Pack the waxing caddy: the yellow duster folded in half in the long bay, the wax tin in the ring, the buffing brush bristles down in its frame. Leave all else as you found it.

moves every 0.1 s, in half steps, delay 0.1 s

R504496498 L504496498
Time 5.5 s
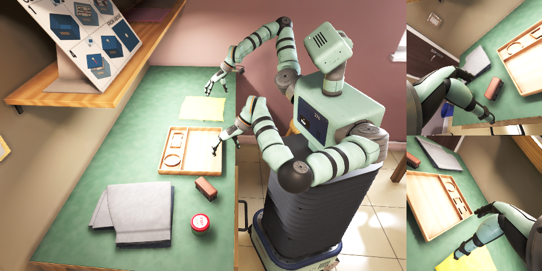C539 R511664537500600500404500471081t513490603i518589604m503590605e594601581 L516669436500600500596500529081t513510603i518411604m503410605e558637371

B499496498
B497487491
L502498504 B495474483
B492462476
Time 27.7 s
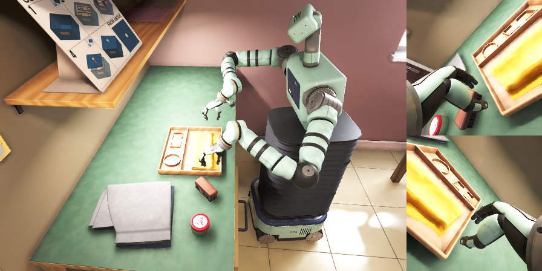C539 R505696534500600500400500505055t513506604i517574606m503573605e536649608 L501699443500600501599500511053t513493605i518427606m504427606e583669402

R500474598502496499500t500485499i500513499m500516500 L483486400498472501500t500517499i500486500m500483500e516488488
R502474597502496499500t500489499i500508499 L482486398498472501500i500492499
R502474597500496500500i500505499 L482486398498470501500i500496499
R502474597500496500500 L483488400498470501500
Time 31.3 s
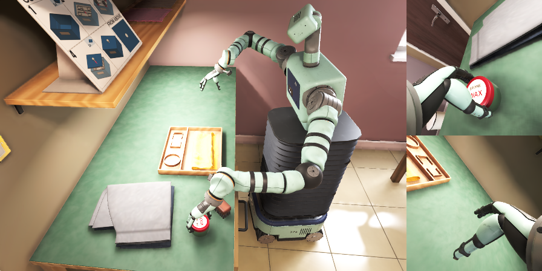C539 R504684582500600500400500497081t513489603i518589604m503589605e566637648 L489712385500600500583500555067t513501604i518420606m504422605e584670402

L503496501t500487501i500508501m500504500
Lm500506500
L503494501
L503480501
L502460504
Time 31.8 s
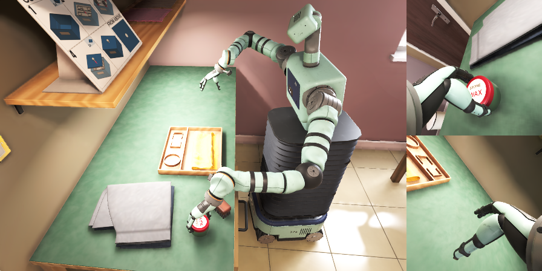C539 R504684582500600500400500497081t513489603i518589604m503589605e566637648 L489711385500600500583500555064t513499605i518421606m503423605e584670401

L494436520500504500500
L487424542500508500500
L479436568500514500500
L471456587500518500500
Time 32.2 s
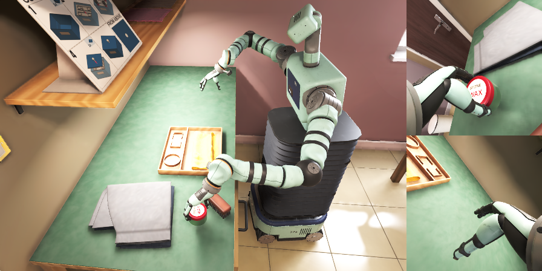C539 R504684582500600500400500497081t513489603i518589604m503589605e566637648 L486698394500600500587500550064t513499605i518421606m503423605e581665401

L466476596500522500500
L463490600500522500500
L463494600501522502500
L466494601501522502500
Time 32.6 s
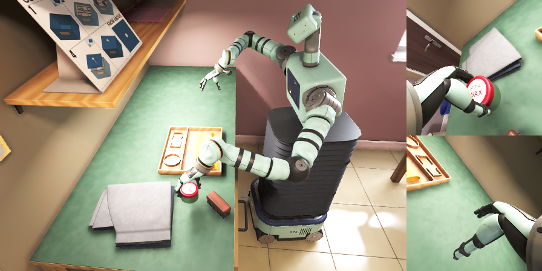C539 R504684582500600500400500497081t513489603i518589604m503589605e566637648 L478696415500600500594500535064t513499605i518421606m503423605e571667407

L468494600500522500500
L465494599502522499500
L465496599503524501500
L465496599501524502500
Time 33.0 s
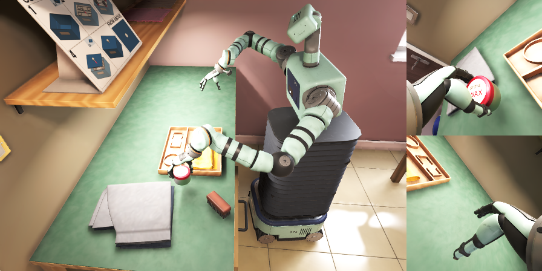C539 R504684582500600500400500497081t513489603i518589604m503589605e566637648 L469695437500600500598500519064t513499605i518421606m503423605e561669417

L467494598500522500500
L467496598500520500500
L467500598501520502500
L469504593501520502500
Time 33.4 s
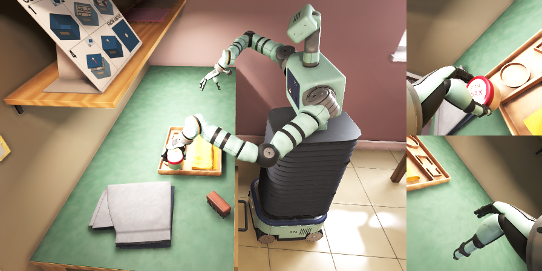C539 R504684582500600500400500497081t513489603i518589604m503589605e566637648 L461696459500600500600500502064t513499605i518421606m503423605e551669430

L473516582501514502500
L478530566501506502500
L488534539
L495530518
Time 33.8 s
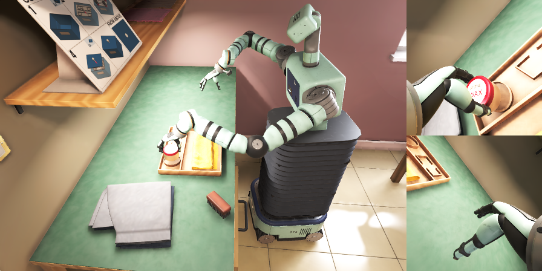C539 R504684583500600500400500497081t513489603i518589604m503589605e566637648 L456702473500600500600500496064t513499605i518421606m503423605e546670441

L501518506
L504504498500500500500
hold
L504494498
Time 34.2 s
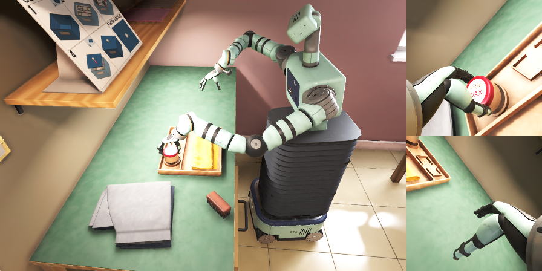C539 R504684583500600500400500497081t513489603i518589604m503589605e566637648 L455705474500600500600500496064t513499605i518421606m503423605e546671442

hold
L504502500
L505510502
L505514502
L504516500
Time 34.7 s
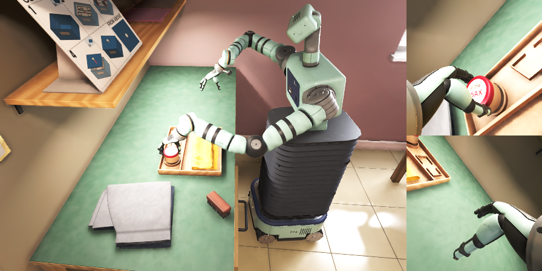C539 R504684583500600500400500497081t513489603i518589604m503589605e566637648 L456707474500600500600500496064t513499605i518421606m503423605e546672442

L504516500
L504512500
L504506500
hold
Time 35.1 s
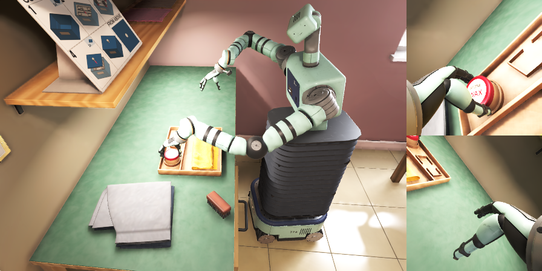C539 R504684583500600500400500497081t513489603i518589604m503589605e566637648 L456711474500600500600500496064t513499605i518421606m503423605e547674442

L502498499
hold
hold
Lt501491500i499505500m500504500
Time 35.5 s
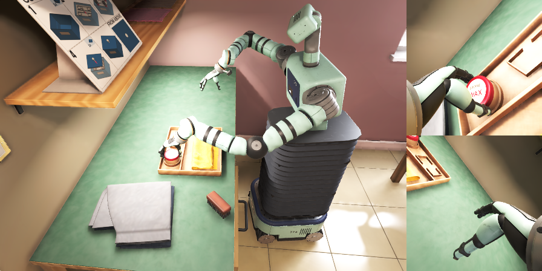C539 R504684583500600500400500497081t513489603i518589604m503589605e566637648 L456711474500600500600500496064t513499605i518421606m503423605e547674442

Lt500497500i500502500m500501500
Lt500501500i500499500m500499500
Lt500501500i500498500m500498500
Lt500501500i500498500m500498500
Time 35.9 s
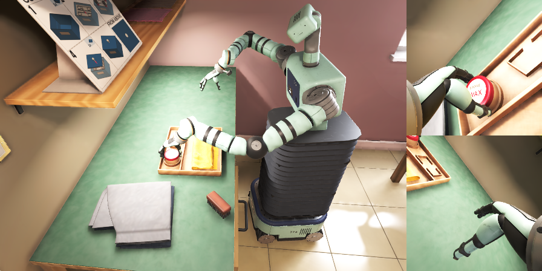C539 R504684583500600500400500497081t513489603i518589604m503589605e566637648 L456711474500600500600500496068t513501605i518420606m503421605e547674442

Lt500501500m500498500
hold
Lt500501500i500501500m500497500
L504494498t500503500i500499500m500497500
L504478498t500507499i500494499m500492500
L504458498t500507499i500493499
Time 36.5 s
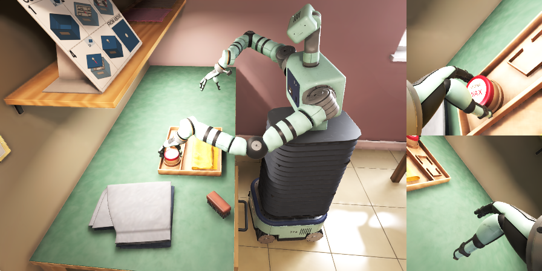C539 R504684583500600500400500497081t513489603i518589604m503589605e566637648 L456709474500600500600500496076t513505604i518417606m503416606e547673442

L508436494500498500500
L516426481500494500500t500494501i500504501m500503500
L536444454500486500500t500492501i500512501m500510500
L555468429500476500500m500511500
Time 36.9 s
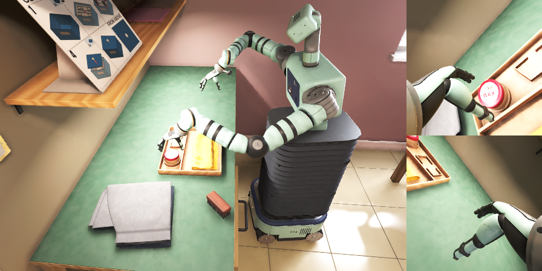C539 R504684583500600500400500497081t513489603i518589604m503589605e566637648 L460696470500600500600500501074t513504605i518418606m503416606e548670436

L566486415500470500500t500496500i500502499m500504500
L569492412502470499500t500496500i500502500m500504500
L569496412501470497500t500496500
L569496412499468498500m500502500
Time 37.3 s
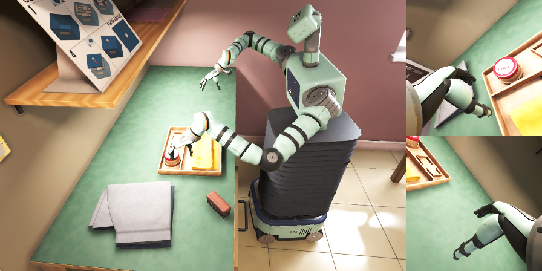C539 R504684582500600500400500497081t513489603i518589604m503589605e566637648 L474695451499600501597500523063t513499605i518424606m503423605e560673421

L569496412499468498500t500499500i500500499m500501500
L569496412499468498500t500497500i500500499m500501500
L569496412499468498500t500492500i500504500m500503499
L567498413499470498500t500499500i500500501m500501500
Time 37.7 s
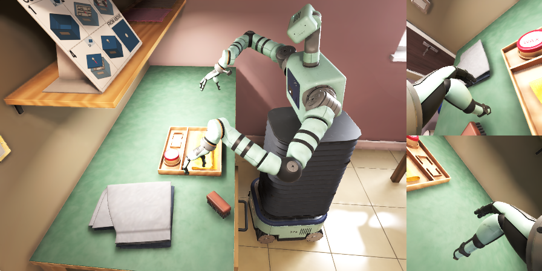C539 R504684582500600500400500497081t513489603i518589604m503589605e566637648 L489694432499600500589501546057t513495605i518425605m503425605e573671408

L566504415499472498500t500502500i500499500
L563512419499476498500m500499500
L557526428502482499500
L548536439500490500500
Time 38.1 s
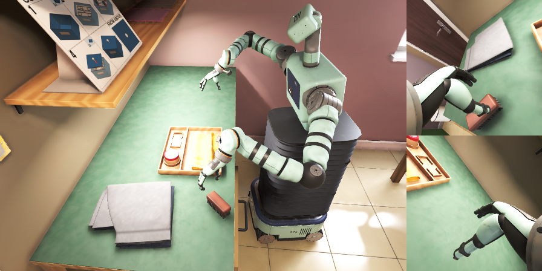C539 R504684582500600500400500497081t513489603i518589604m503589605e566637648 L502697415499600501580500561059t513496605i518425605m503425605e589668399

L537532453499494498500
L527524469
L514514487
L505502496
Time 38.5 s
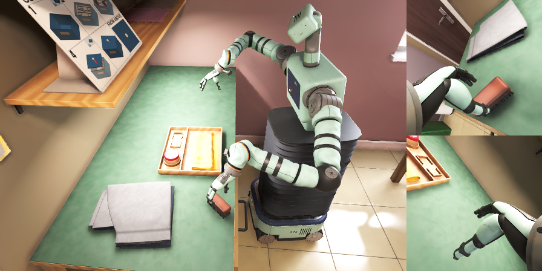C539 R504684582500600500400500497081t513489603i518589604m503589605e566637648 L508703407500600501578500563059t513496605i518425605m503425605e597668397

hold
hold
L502512504
L502528504500504500500t500498500i500503500m500503500
L501532502t500496500i500506500m500505500
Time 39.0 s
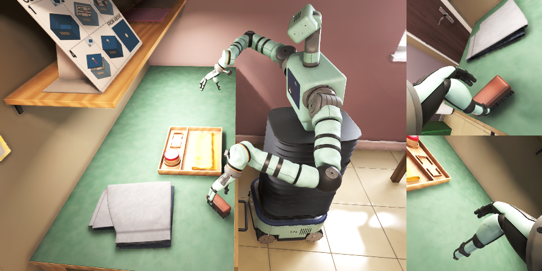C539 R504684582500600500400500497081t513489603i518589604m503589605e566637648 L508706407500600501578499562059t513496605i518425605m503425605e597670397

L501528502i500506500m500505500
L503520501t500496500i500506500m500505500
L503512501t500496500i500505500m500505500
Lt500496500i500505500m500505500
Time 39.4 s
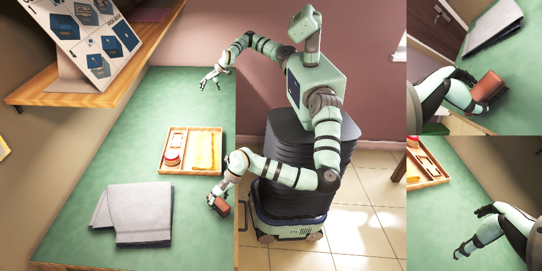C539 R504684582500600500400500497081t513489603i518589604m503589605e566637648 L508712407500600501579499561048t513492605i518432605m503431605e598673398

Lt500496500i500505500m500505500
Lt500496500i500505500m500505500
Lt500496500i500500501m500505500
Lt500499500i500501500m501500500
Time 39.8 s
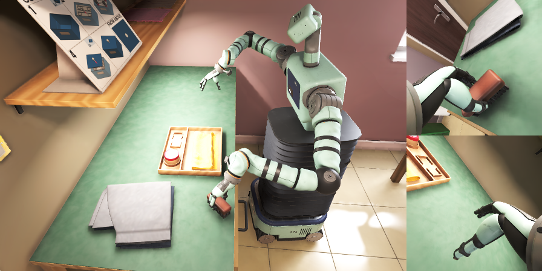C539 R504684582500600500400500497081t513489603i518589604m503589605e566637648 L508712407500600501579499561040t513489605i518436605m503436605e598673398

Lt500495499i500503499m500500499
Lt500493499i500505499m500501499
hold
Lt500493500m500503500
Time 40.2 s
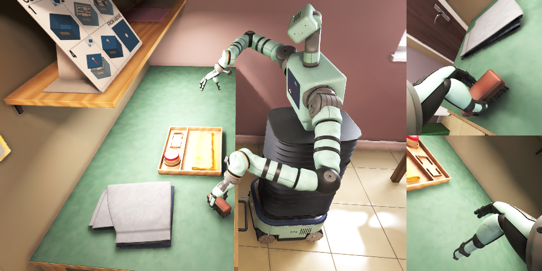C539 R504684582500600500400500497081t513489603i518589604m503589605e566637648 L508712407500600501579499561039t513488604i518437605m504436605e598673398

hold
L503494501t501493499i500505499
L503480501
L500462504
L493440519500504500500
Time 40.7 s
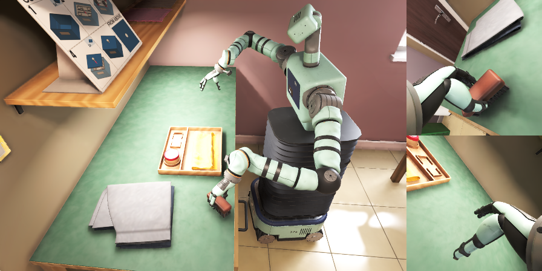C539 R504684582500600500400500497081t513489603i518589604m503589605e566637648 L508709408500600500579500561039t513488604i518437605m504437605e597671397

L486428536500508500500
L475438559500512500500
L466456581500516500500
L459474591501518502500
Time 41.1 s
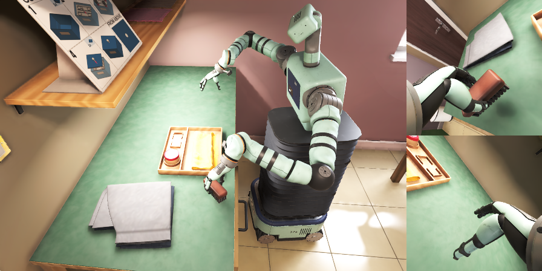C539 R504684582500600500400500497081t513489603i518589604m503589605e566637648 L502697420500600500584499554039t513488604i518437605m504437605e587668399

L458488593501520502500
L460494592500522500500
L460496592500522500500
L460496592501520502500
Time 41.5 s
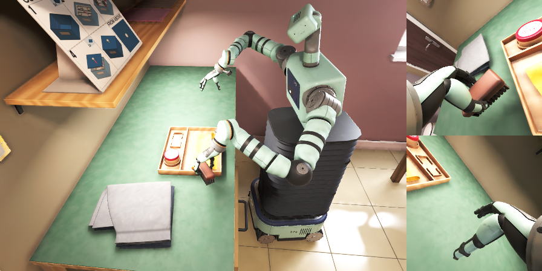C539 R504684582500600500400500497081t513489603i518589604m503589605e566637648 L492696440501600500592500540039t513488604i518437605m504437605e573671408

L458496593501520502500
L458496593501520502500
L461496594501520502500
L460496592501520502500
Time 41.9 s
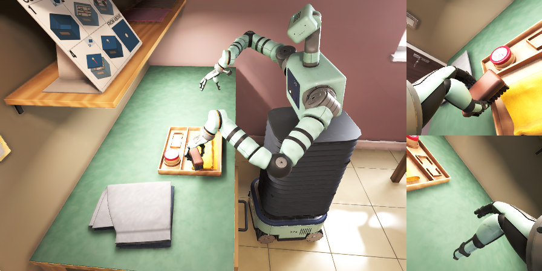C539 R504684582500600500400500497081t513489603i518589604m503589605e566637648 L482696461500600500597500526039t513488604i518437605m504437605e560674421

L460496592502522499500
L460496592502522499500
L460496592501520502500
L459496591501520502500
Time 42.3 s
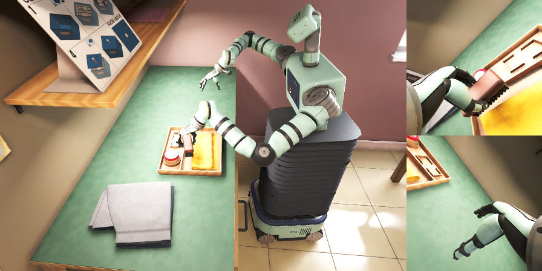C539 R504684583500600500400500497081t513489603i518589604m503589605e566637648 L473695482501600500600499510039t513488604i518437605m504437605e549673436

L459496591501520502500
L460500588501518502500
L463506584503516501500
L468520573501512502500
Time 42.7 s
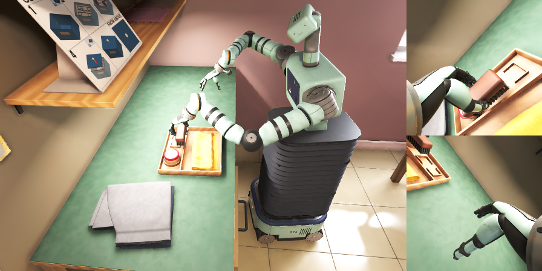C539 R504684583500600500400500497081t513489603i518589604m503589605e566637648 L463696502501600500600499496039t513488604i518437605m504437605e542669453

L475532559502506504500
L484534536
L494530514
L500518500
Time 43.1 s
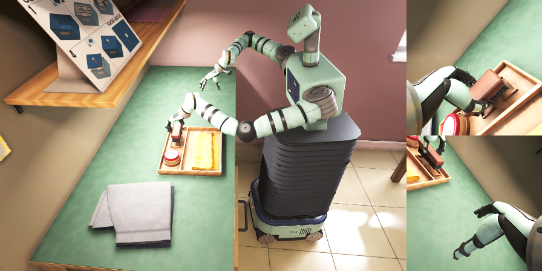C539 R504684583500600500400500497081t513489603i518589604m503589605e566637648 L459704511500600500600500493039t513488604i518437605m504437605e540669463

hold
L503498496
hold
hold
hold
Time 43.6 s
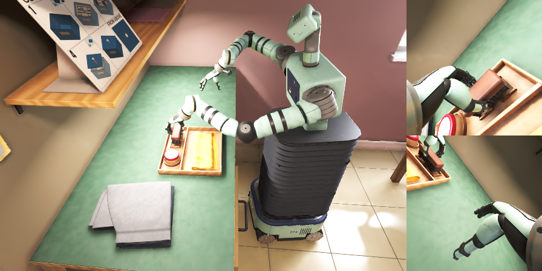C539 R504684583500600500400500497081t513489603i518589604m503589605e566637648 L459705511500600500600500493039t513488604i518437605m504437605e541669463

L505496496
Li499504500m500503499
hold
L503496496
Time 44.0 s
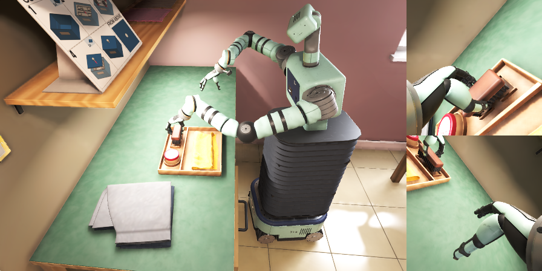C539 R504684583500600500400500497081t513489603i518589604m503589605e566637648 L459705511500600500600500493039t513488604i517437605m503437605e541669462

hold
hold
L500502500500502500500
L497510499
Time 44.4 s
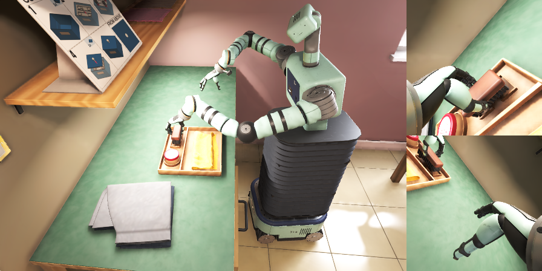C539 R504684583500600500400500497081t513489603i518589604m503589605e566637648 L459705510500600500600500493039t513488604i517437606m503437605e541669462

L499514498
L502516499
L502516499
L504514498
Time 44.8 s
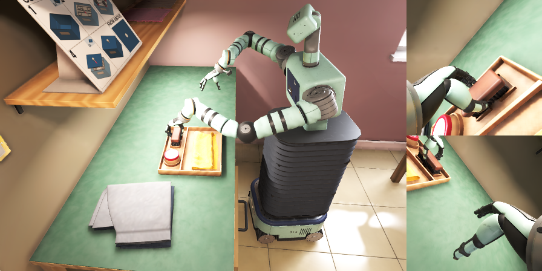C539 R504684583500600500400500497081t513489603i518589604m503589605e566637648 L458710511500600500600500492039t513488604i517437606m503437605e541670463

L504508498
Lt499493499m500503499
hold
hold
Lt500496500i500502500m500501500
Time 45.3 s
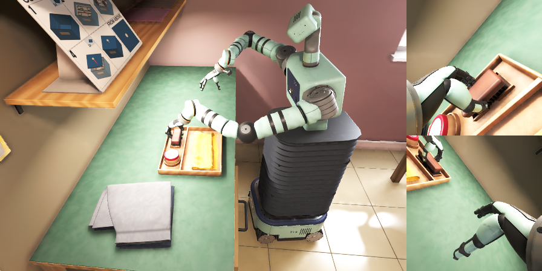C539 R504684583500600500400500497081t513489603i518589604m503589605e566637648 L458711511500600500600500492040t513489604i518436606m503436605e541671464

Lt501500500i501500500m500500501
Lt500501500i500499500m500499500
Lt500502500i500498500m500498500
Lt500502500i500497500m500497500
Lt500503500i500497500m500497500
Li500494500m500495500
Lt500501500i500496500
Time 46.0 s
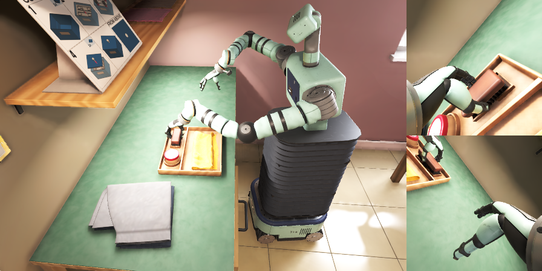C539 R504684583500600500400500497081t513489603i518589604m503589605e566637648 L458711511500600500600500492047t513492604i518432606m503432605e541671464

hold
Lt500499500
L504488498t500504500i500495500m500494500
L504474498t500510500i500489500m500489500
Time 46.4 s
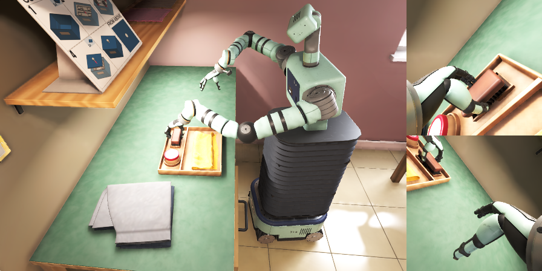C539 R504684583500600500400500497081t513489603i518589604m503589605e566637648 L458710511500600500600500492052t513493604i518429606m503429605e541671464

L505454496t500515500i500485499m500485500
L506436495t500514499i500489499m500486500
L516428483i500492499
L532430469500498500500t500504499
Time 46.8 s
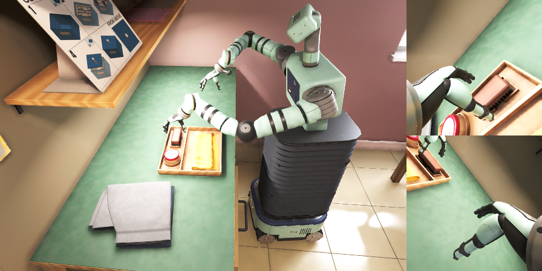C539 R504684583500600500400500497081t513489603i518589604m503589605e566637648 L459698509500600500600500492081t513509604i518413605m503412606e540668460

L548442452e508498443
L560456440499496498500i500499500e517506430
L563466437499496498500e522510430
L562470439501496497500
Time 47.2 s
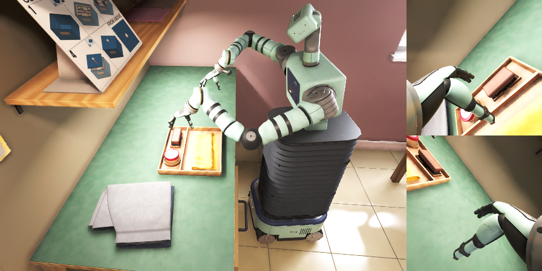C539 R504684583500600500400500497081t513489603i518589604m503589605e566637648 L471688498499600500600501495081t513510603i518411604m503411605e544669446

L552474451501496497500
L538480464
L525488477
hold
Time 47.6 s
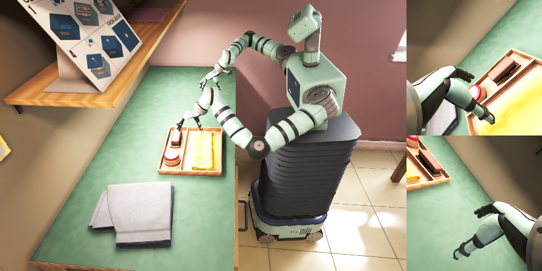C539 R504684583500600500400500497081t513489603i518589604m503589605e566637648 L479684490500600500600500496081t513511603i518411604m503411605e548670436

L503496496
L502496499
hold
hold
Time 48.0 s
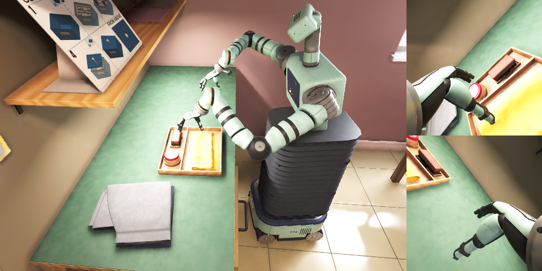C539 R504684583500600500400500497081t513489603i518589604m503589605e566637648 L480684490500600500600500497081t513511603i518411604m503411605e548670436

hold
hold
hold
hold
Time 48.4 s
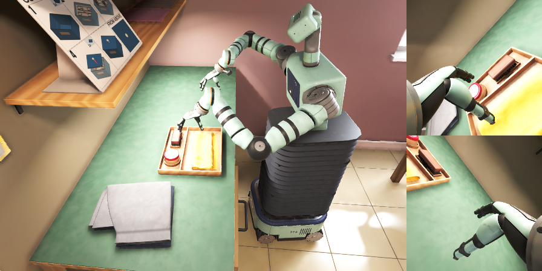C539 R504684583500600500400500497081t513489603i518589604m503589605e566637648 L480684490500600500600500497081t513511603i518411604m503411605e548670436

hold
hold
hold
hold
